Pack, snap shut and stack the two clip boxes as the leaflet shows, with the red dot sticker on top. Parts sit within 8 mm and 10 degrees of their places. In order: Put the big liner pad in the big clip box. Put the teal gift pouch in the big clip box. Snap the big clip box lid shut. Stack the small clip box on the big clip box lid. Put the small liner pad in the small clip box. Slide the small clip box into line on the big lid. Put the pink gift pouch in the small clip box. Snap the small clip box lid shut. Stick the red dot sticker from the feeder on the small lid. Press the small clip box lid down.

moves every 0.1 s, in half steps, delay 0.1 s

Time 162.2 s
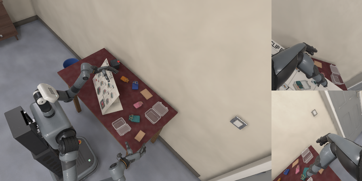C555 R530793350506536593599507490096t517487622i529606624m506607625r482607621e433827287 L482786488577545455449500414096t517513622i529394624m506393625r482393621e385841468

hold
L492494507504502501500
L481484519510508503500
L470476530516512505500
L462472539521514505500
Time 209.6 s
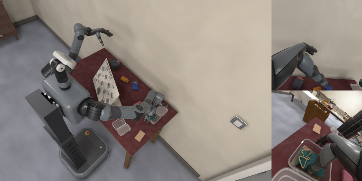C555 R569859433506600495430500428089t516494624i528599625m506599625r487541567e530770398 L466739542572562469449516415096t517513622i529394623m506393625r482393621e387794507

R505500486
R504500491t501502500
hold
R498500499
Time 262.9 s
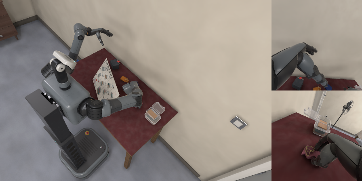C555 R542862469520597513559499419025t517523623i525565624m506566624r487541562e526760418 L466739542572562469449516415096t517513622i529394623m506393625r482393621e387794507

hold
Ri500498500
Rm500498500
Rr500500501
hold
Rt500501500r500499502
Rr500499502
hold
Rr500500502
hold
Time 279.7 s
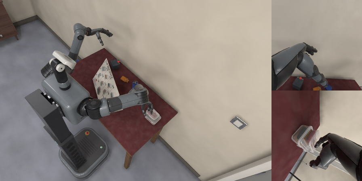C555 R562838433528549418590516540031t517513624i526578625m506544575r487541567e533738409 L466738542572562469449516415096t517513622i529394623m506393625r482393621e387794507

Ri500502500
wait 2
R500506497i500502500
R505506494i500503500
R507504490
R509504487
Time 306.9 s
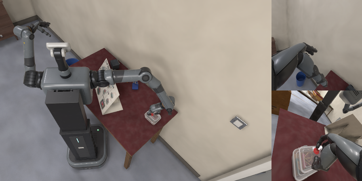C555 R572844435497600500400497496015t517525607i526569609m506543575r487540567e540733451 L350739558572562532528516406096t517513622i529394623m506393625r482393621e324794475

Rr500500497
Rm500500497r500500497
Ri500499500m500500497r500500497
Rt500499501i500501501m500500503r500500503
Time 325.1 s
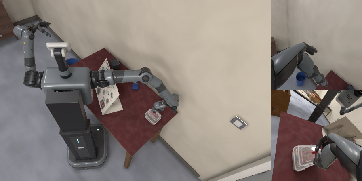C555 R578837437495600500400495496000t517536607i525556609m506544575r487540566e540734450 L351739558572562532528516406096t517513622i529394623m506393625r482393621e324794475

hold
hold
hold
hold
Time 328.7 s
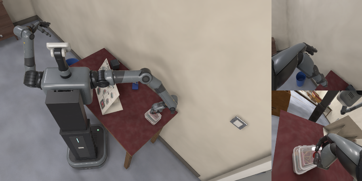C555 R576841436495600500400495496000t517536607i525556609m506544575r487540566e540735450 L351739558572562532528516406096t517513622i529394623m506393625r482393621e324794475

hold
hold
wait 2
R496504499
R494508498
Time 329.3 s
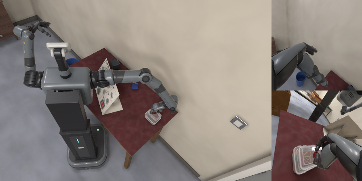C555 R576841436495600500400495496000t517536607i525556609m506544575r487540566e540735450 L351739558572562532528516406096t517513622i529394623m506393625r482393621e324794475

R494510498500500503500
R496510499499500504500
R497510498
R497508498
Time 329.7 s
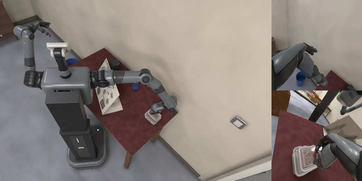C555 R575843436493600500400493496000t517537607i525556610m506544575r487540566e541738450 L351739558572562532528516405096t517513622i529394623m506393625r482393621e324794475

R498506499
hold
hold
Rt501500501
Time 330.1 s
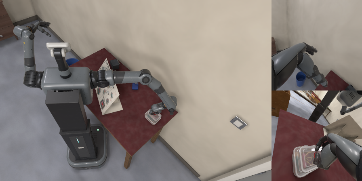C555 R574844435493600500400493496000t517537607i525556609m506544575r487540566e541738450 L351739558572562532528516406096t517513622i529394623m506393625r482393621e324794475

hold
hold
hold
R500504500t500499501
hold
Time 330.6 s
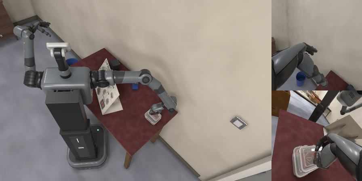C555 R574844436493600500400493496000t518537607i525556609m506544575r487540566e541738450 L351739558572562532528516406096t517513622i529394623m506393625r482393621e324794475

hold
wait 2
R498506499t500498501
hold
hold
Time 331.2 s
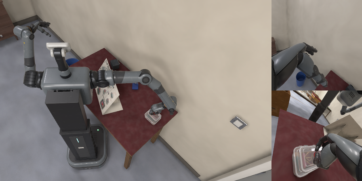C555 R574844436493600500400493496000t517537607i525556609m506544575r487540566e541738450 L351739558572562532528516406096t517513622i529394623m506393625r482393621e324794475

R500504500t500497502i500501500
Rt500491502i501506500
R497504500t500486503i501509500
R496504499t500485503
R494506498t499488502
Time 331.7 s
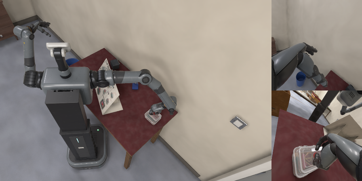C555 R574844435493600500400493496006t518530607i525563609m506544575r487540566e541737450 L350739558572562532528516406096t517513622i529394623m506393625r482393621e324794475

R493506500500500503500t499491501
R494506501t500495500
R494506501t500498500
hold
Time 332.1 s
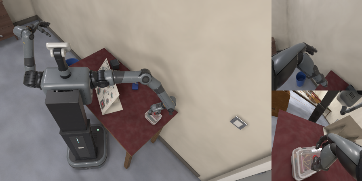C555 R573844435493600500400493496016t517522607i526565609m506544575r487540566e541736450 L351739558572562532528516406096t517513622i529394623m506393625r482393621e324794475

R496504499t500501501
Rt500503500
Rt500504500
Rt500503500
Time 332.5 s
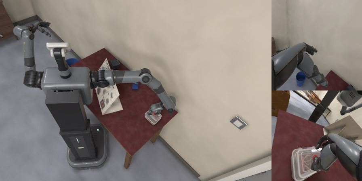C555 R572844435492600500400492496014t517524606i526565609m506544575r487540566e541736450 L351739558572562532528516405096t517513622i529394623m506393625r482393621e324794475

R500504500t500503500
hold
Rt500502500
Rt500501500
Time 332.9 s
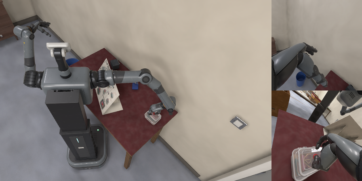C555 R572844435492600500400492496010t517527606i526565609m506544575r487540566e541736450 L351739558572562532528516405096t517513622i529394623m506393625r482393621e324794475

hold
hold
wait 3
R496504499
R494504498
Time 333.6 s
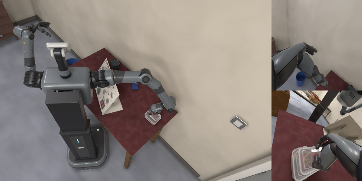C555 R572844435492600500400492496010t518528605i526565609m506544575r487540566e541736450 L351739558572562532528516406096t517513622i529394623m506393625r482393621e324794475

R494504498
R497504498
R497504498t500499501
hold
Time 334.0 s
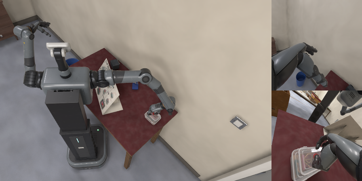C555 R571844435492600500400492496009t517528605i526565609m506544575r487540566e541736450 L351739558572562532528516406096t517513622i529394623m506393625r482393621e324794475

Rt500499502
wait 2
R498506499
hold
R498504499
R498500499t501498502
R498494499
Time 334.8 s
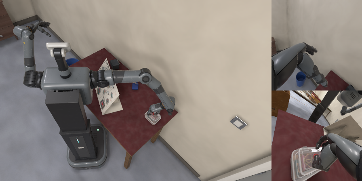C555 R571844435492600500400492496010t517528606i526565609m506544575r487540566e541735450 L351739558572562532528516406096t517513622i529394623m506393625r482393621e324794475

R498488499
R500478500
R500468500t499501500
R500468500
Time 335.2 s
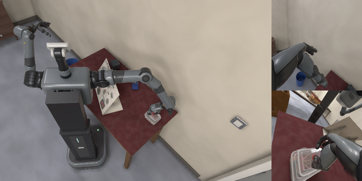C555 R571841435492600500400492496011t518526608i526565609m506544575r487540566e540731450 L351739558572562532528516406096t517513622i529394623m506393625r482393621e324794475

hold
R500496500
hold
hold
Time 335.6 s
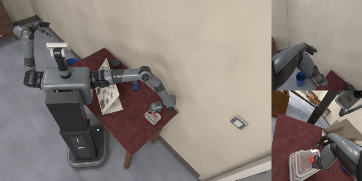C555 R571837435492600500400492497010t517527608i526565609m506544575r487540566e540729450 L351739558572562532528516406096t517513622i529394623m506393625r482393621e324794475

R495490524498498489500t500495500i500505500
R486480552497498478500t500489500i501511500
R479474576500498470500t500485504i501515504
R475476588502498467500t500487507i501513508
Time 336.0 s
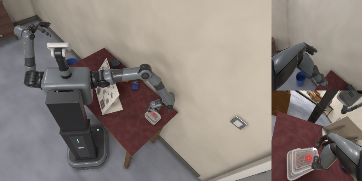C555 R570835442503600499400503496022t517520608i526573610m506544575r487540566e536717449 L351738558572562532528516406096t517513622i529394623m506393625r482393621e324794475

R472478596508498466500
R470482597512498467500t500496503i500503503
R470486595515500469500t500498502
R472490589516502472500t500499501
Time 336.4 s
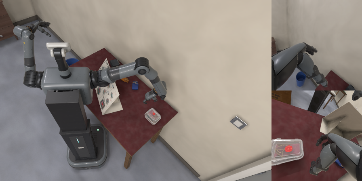C555 R565831463529596505404529495038t517509615i527584617m506544575r487540566e529704446 L351739558572562532528516406096t517513622i529394623m506393625r482393621e324794475

R477494568514502478500
R484498545511502486500
R492500524508500493500
hold
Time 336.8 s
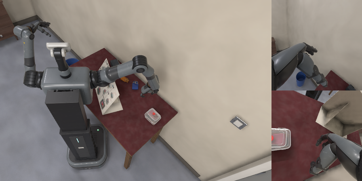C555 R561830476542590512409543499038t517509616i527584617m506544575r487540566e528701445 L351739558572562532528516406096t517513622i529394623m506393625r482393621e324794475

R500500500500500500500
hold
hold
hold
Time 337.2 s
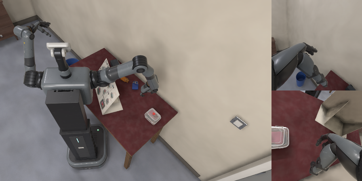C555 R561830477543589513410543500038t517509616i527584617m506544575r487540566e527701445 L351739558572562532528516406096t517513622i529394623m506393625r482393621e324794475

hold
hold
hold
hold
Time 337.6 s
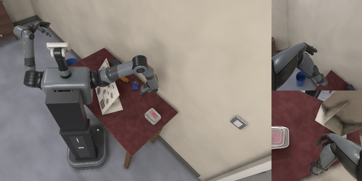C555 R561830477543589513410543500038t517509616i527584617m506544575r487540566e527701445 L351739558572562532528516405096t517513622i529394623m506393625r482393621e324794475

hold
hold
hold
hold
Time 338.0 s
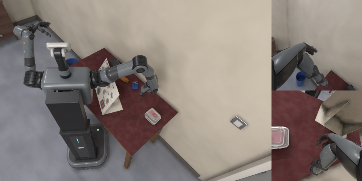C555 R561830477543589513410543500038t517509616i527584617m506544575r487540566e527701445 L351739558572562532528516405096t517513622i529394623m506393625r482393621e324794475

done
